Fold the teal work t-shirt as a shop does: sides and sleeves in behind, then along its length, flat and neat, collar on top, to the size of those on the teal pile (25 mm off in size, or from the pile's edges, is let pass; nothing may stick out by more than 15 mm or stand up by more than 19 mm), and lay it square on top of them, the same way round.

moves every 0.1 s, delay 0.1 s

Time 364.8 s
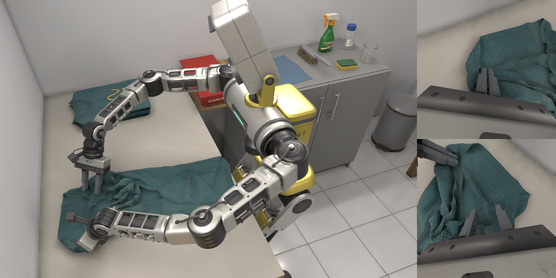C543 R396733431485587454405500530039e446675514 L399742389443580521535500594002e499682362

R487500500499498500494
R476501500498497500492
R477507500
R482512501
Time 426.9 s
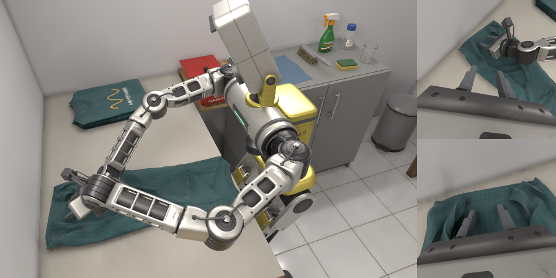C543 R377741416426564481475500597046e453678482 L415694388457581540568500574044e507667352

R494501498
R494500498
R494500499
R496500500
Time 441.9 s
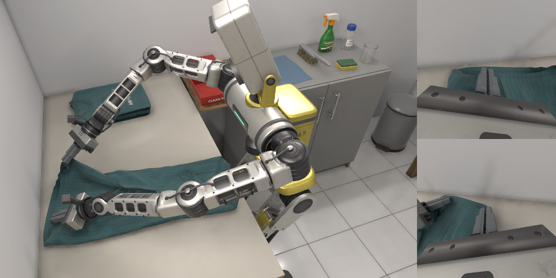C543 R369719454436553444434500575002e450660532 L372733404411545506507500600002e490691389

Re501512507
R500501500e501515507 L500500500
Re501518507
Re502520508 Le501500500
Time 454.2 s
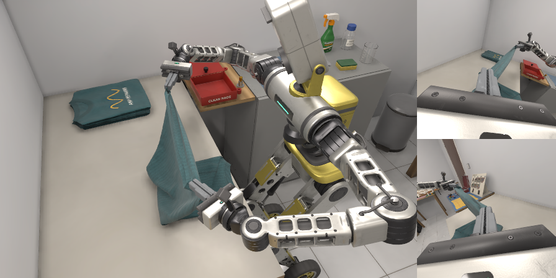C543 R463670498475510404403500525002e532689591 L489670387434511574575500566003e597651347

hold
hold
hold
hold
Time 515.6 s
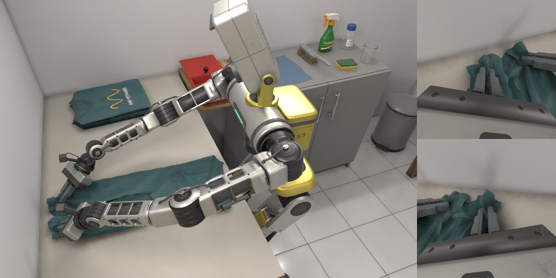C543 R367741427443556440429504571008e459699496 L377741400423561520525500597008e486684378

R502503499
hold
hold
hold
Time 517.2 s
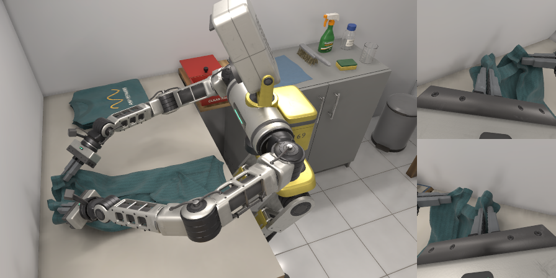C543 R377715431444544430422500563007e459702519 L385715401416544532536500593005e496669359

hold
hold
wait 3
R502496500499499501500e502496502 L502497501500502501500
R504492501498497502500 L504493502500504502500e503495496
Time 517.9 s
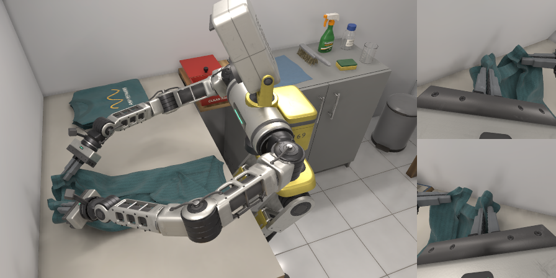C543 R377715431444544430422500563007e459701520 L385715401416544533536500593005e496668359

R507487502498494504500 L507487502500506504500e509503489
R510485502498491505500 L510485504500508505500e513516486
R513478503496489506500 L513479505500511507500e517525484
R516476504495488506500 L517476506500513508500e519530485
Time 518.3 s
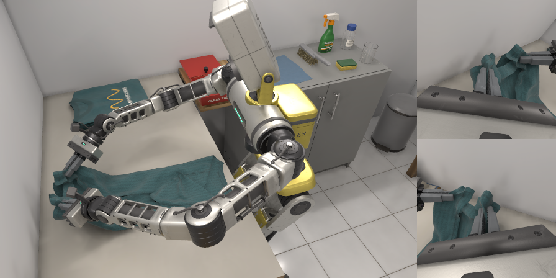C543 R381709432449538423416497554007e460700525 L388709402417538541545502589005e501674354

R517476504496487507500 L519475506500514509500
R518476505496486507500 L519476505500514509500
R519479505495487507500 L518478505500513509500
R518482505495489506500 L517480506501512509500
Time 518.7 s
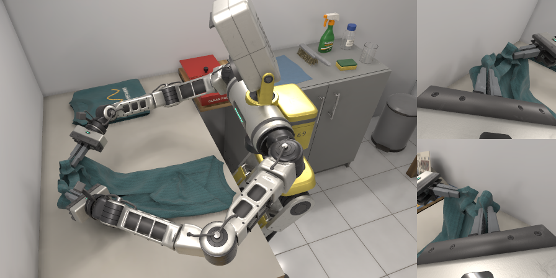C543 R388698434462527412408491537007e461701530 L396698404423528557561509579005e508684349

R514486503496491505500 L514486504501510507500
R509491502498494503500 L509491502500506504500
R505496501499497501500 L504495502500503502500
hold
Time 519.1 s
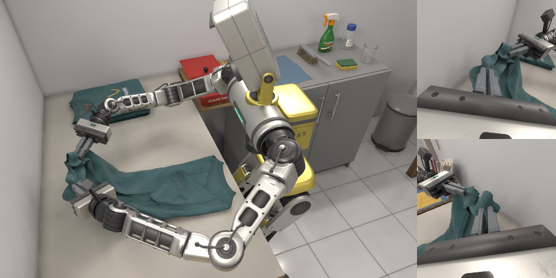C543 R394693435471521407405486527007e462702532 L402693405428521566569513571005e510688349

hold
L500500500
hold
B496500500
B484500500
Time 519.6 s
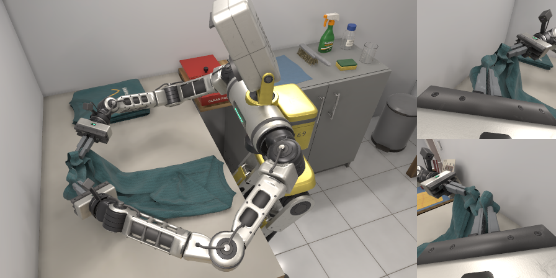C543 R394693435471521407405486527007e463702532 L402693406428520567570513571005e511688349

B469500500
B456500500
B447500499
B443500499
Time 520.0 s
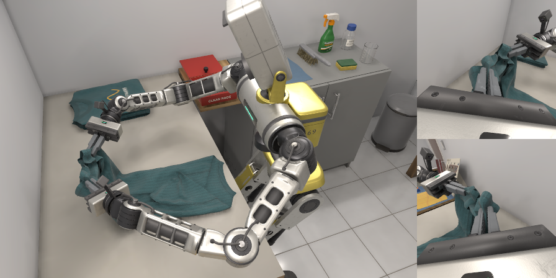C543 R408693439471521407405487526007e480702536 L416693409428520567570513571005e528688353

B445500499
B451500500
B461500500
B474500500
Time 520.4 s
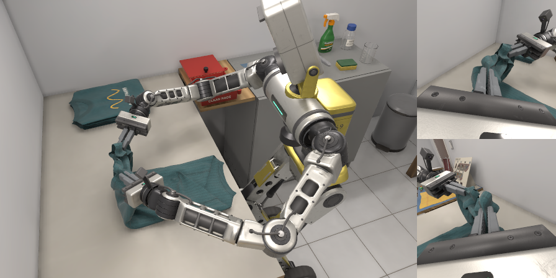C543 R431693445471521407405486527007e501702542 L439692416428520567570514571005e549688359

B489500500
hold
hold
hold
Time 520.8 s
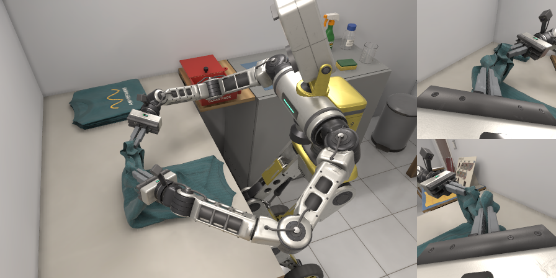C543 R436693446471521407405487527007e504702543 L443693417428520567570513571005e552688360

hold
hold
hold
hold
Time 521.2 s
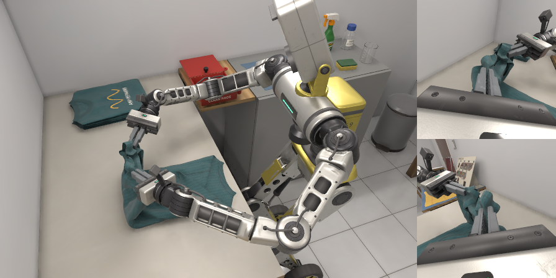C543 R435693446471521407405486527007e504702543 L443693417428520567570513570005e552688360

hold
hold
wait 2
R504499501500499501500 L504499501500502501500
R509498503499497503500 L509498502499503503500
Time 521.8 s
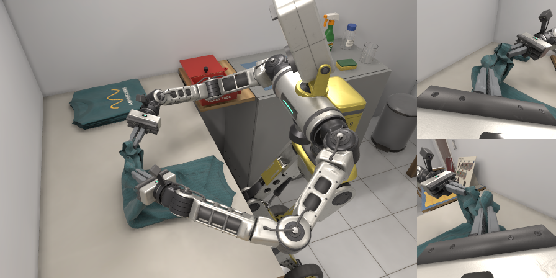C543 R436693446471521407405486527007e504702543 L444693417429520567570514570005e552688360

R516497506498494506500 L517497503499506506500
R522497507497491508500 L524497505498509508500
R527499508497489509500 L528500507497511510500
R529502509497489510500 L530503507497511511500
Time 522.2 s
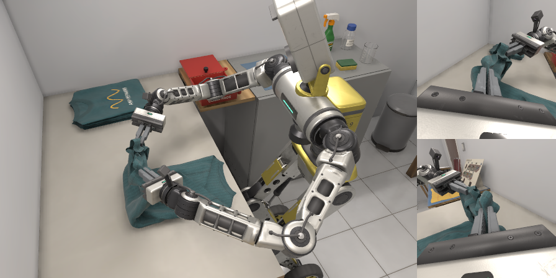C543 R444692449479515403404478517007e508707547 L452691419434515574575522562005e558693358

R530506509497489511500 L530506507497511511500
R529509509497488512500 L529508507496512511500
R526511509498489511500 L527511506496511511500
R523511507498491510500 L523512506497509510500
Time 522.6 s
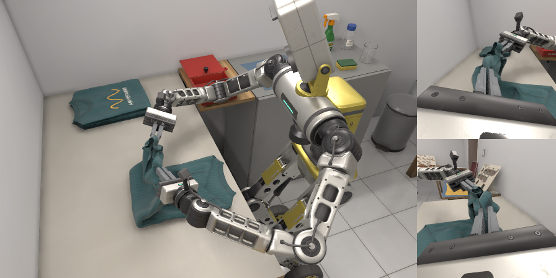C543 R457695453494509401408462502007e514713550 L465695421445509583579538548005e565701357

R516509505499494507500 L517509505498507507500
R509506503499496504500 L510506503498504504500
R505504501 L504503501
hold
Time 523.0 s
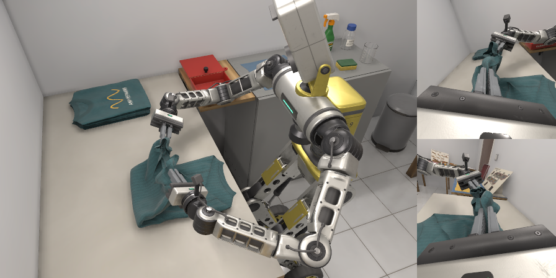C543 R463698455501507400412453496007e517715551 L471698423451507587579547540005e568704358

hold
hold
hold
hold
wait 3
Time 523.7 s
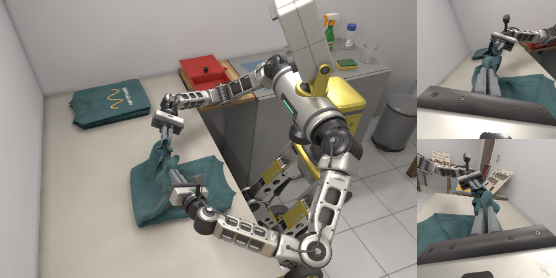C543 R463698455502507400412454496007e517715551 L471698423451507587579547540005e568704358

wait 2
R503500501500499502500 L504500501499502502500
R508500503500497505500 L509500502498503504500
R515501505500495508500 L515501504496505507500
R521502506500493510500 L520502506495507509500
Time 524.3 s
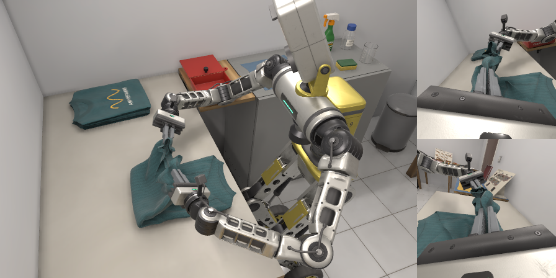C543 R467698456505507400415447492007e518716553 L475698424455507589577553535005e569704357

R523505506499492512500 L523505506494508511500
R523507506499492513500 L523507506494509512500
R522508506499492512500 L522508506494508511500
R520508506499492511500 L520509505495507510500
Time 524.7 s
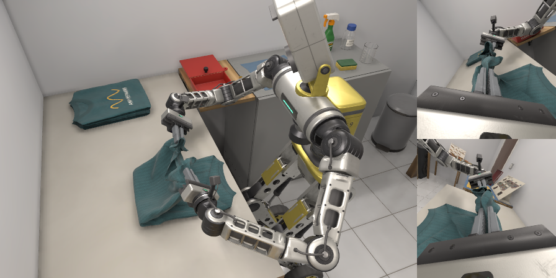C543 R477701458516508402428433483007e522718555 L485701427464508593571567521005e574706357

R514507504499494509500 L515507503496506508500
R509505503499497506500 L509505502498504505500
L504502501499502503500
R501501500 L501500501
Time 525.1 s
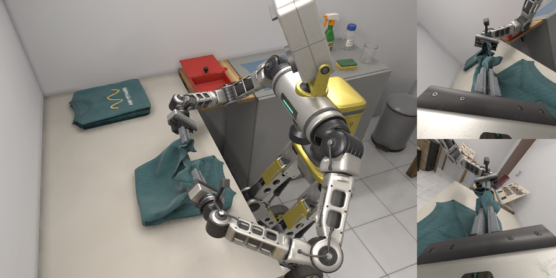C543 R481703460520508402436426480007e525719556 L490704427469508595566574515005e576708357

R500500500501499500500
R500500500
R500500500500500500500
hold
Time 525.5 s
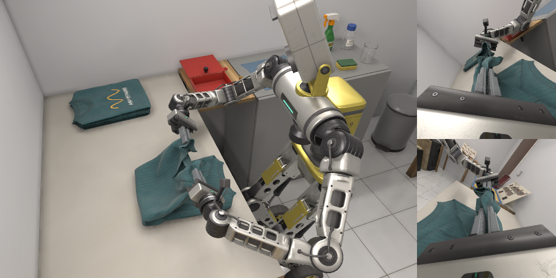C543 R481704460521509403436426479007e524719556 L490703428469508595565574515005e576708357

hold
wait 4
R501501500500500501500 L502502500499500501500
R503503501500499503500 L503503501498501502500
R505505502500497506500 L505505501497503505500
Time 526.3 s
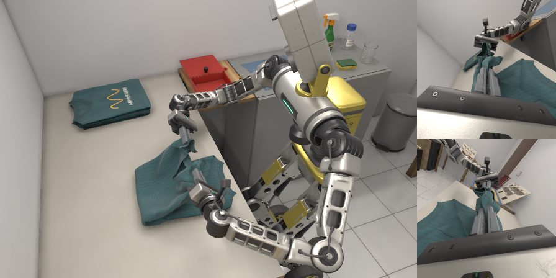C543 R482704460521509403437425479007e525720556 L490704428470509595565575513005e576708357

R508507503500496508500 L508507502495504507500
R510511503500495511500 L511511503494505509500e504499498
R512514504501494513500 L513514503493506511500
R513516503501494514500 L513516503492507512500
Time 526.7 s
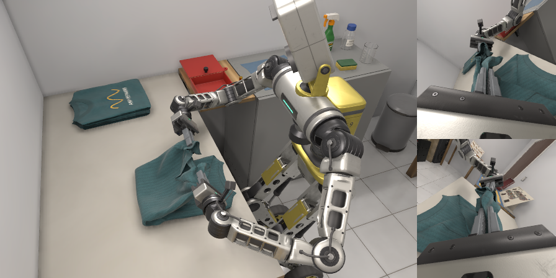C543 R486709461527513405452416475007e526720557 L495709429475513596554584502005e578708357

R513517503501493515500 L512517503491507513500
R512518504500492515500 L512518503491508513500
R510519504500492515500 L511519503492508513500
R510520503501492515500 L510520503492508513500
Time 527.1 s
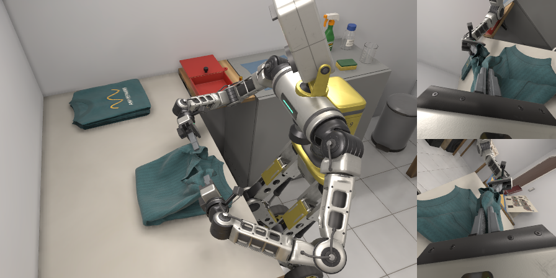C543 R491717463533521408475408470007e528722557 L500717430483521596536592486005e579710357

R509520502501492515500 L509520502492508512500
R508520502501493514495 L508520502492507512500
R507519502501493513500 L507520502492507511500
R505516502500493511500 L505517502493507509500
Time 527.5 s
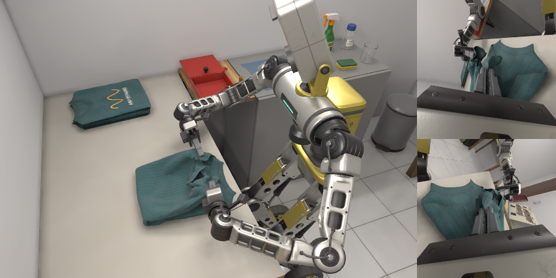C543 R495725464538530412499405467005e529722557 L504726431489530595516595472005e579711359

R503513501500495509500 L503513501495505507500
R503509501501497506500 L502509500497503505500
R502506501501498504500 L502506500498502503500
L501502500499501502500
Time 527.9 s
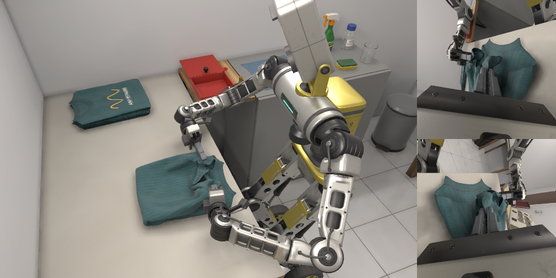C543 R496730464540534415511406467005e529723557 L505730431492534594507594467005e578712359

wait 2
L500500500
hold
R500500500500500501510 L500500500500500500511
R500499499 L500499500
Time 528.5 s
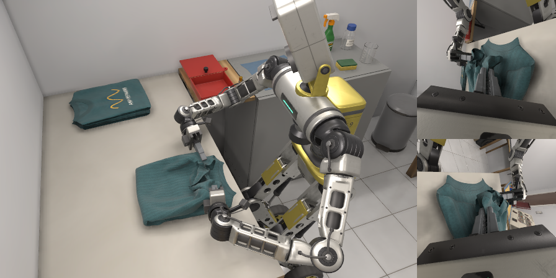C543 R496730464539535415511406467009e529722557 L505730431492534594506594466011e579712359

R501497499500500500522 L500497501500500500520
R500495500 L500495500
R499494502 L501494498
R498494504 L502494496
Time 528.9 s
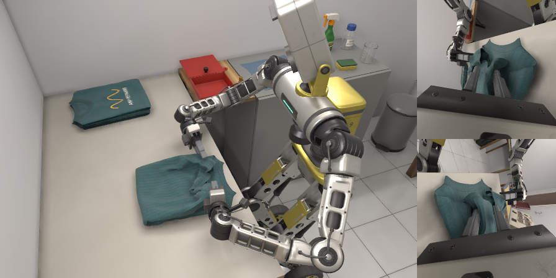C543 R496728464539535415511406467031e529722557 L505728431492534594507594466031e579711359

R497496506 L502496494
R495496511501499500500 L503496489499500499500
R492495517503499499504 L504495482498500499504
R488491520507499498500 L504491477495500497500
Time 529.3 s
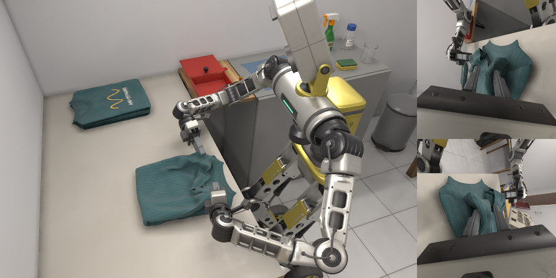C543 R494726469540536416511407465035e527720559 L506726426492536593507593465033e581709356

R485488522511499498500 L504487475491500494503
R485485519515499498500 L503484477488499492500
R487485514517499497500 L501484483486499491500
R489485508517499498500 L499485489485499491500
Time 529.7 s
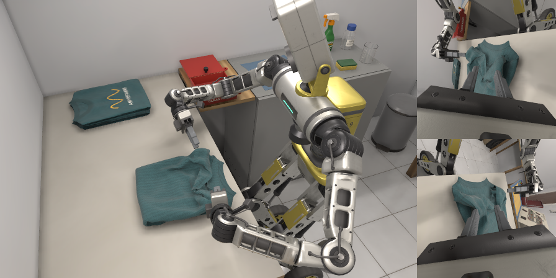C543 R488720477543551426508416447035e519711560 L507720416496552585518585450036e579700352

R491486504517499498503 L498486493485499492500
R494485501517500498500 L497486496485499492500
R495485499517501499500 L496485499486499491500
R496486498517501500500 L496485501486498491500
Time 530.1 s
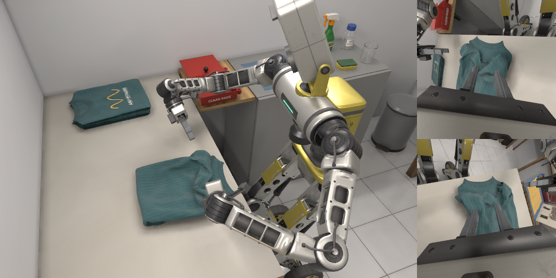C543 R484713478545568441506432427038e509702556 L506713414502570571529568433036e570694351

R497486496516501501500e481475488 L496487502486498492500
R498487495514502501500e484473492 L496488503488498494500
R500490495512502501500e487475494 L497490504491499495500
R501493495508501501500e491481496 L498493504493499496500
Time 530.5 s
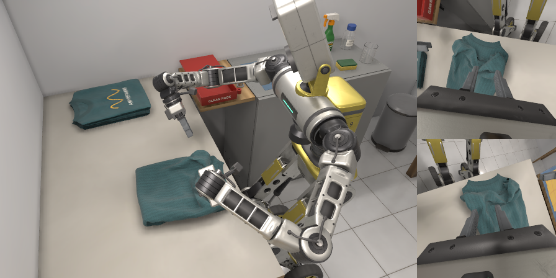C543 R484708476543580457505451413038e502691552 L505708416508581558537551422036e561688354

R500495497504500501500e494487497 L499496503495500497500
R500497499502500500500e497492499 L499497501
R500499499501500500500
R500500500
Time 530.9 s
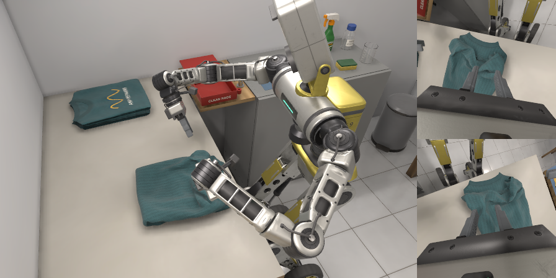C543 R484706475542582461505455411038e501687551 L504706416510584554538546420036e558687355

hold
hold
L500501501499500500500
L499501503498500500503
L498502505495502501500
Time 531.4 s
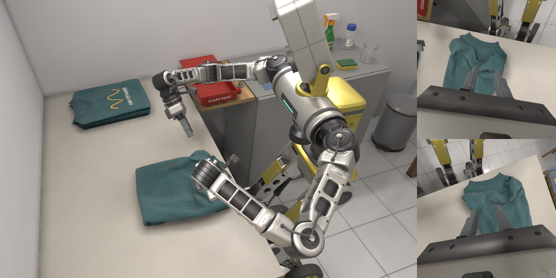C543 R484707475542582461505455411038e501688551 L504707417510584553538546420036e557687356

L498503508492504501500
L497506511489505501500
L495510513487506501500
L495514515486507501500e478490515
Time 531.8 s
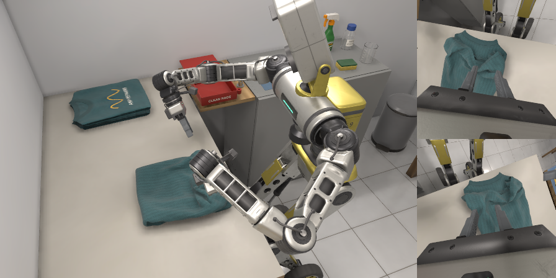C543 R484707475542582461505455411038e501688551 L503709421512591540532535412039e550685360

L495517515485508501503e478486515
L496522514485508500500e479490517
L496528514486508499500e480490518
L497532512488507499500e483493517
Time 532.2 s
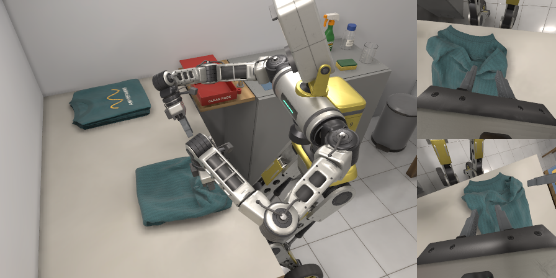C543 R484707475542582461505455411038e501688551 L501718427515597517521514403042e540680368

L497533509491505499500e488505516
L498530506494504500500e492510513
L499526504496503500500
L500520502
